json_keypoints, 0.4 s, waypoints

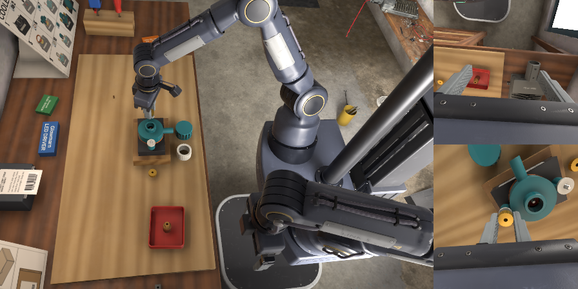R 515 -256 129, 0 -1 -100, 38 92 -1, 24. L 296 217 299, 0 0 -100, 0 100 0, 110. Base. Camera 491 411 1013, -17 -51 -84, -99 12 12
{"right": {"points": [514.5, -255.1, 248.5, 506.3, -276.2, 128.7, 523.0, -235.7, 128.4]}, "left": {"points": [296.7, 217.1, 418.9, 296.4, 282.2, 298.9, 296.4, 152.2, 298.9]}, "base": [0.0, 0.0, 0.000]}

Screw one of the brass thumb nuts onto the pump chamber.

{"right": {"points": [514.9, -255.2, 247.8, 504.4, -258.6, 127.8, 524.0, -253.0, 127.7]}, "left": {"points": [296.6, 217.0, 419.0, 296.4, 282.1, 299.0, 296.4, 152.1, 298.9]}}
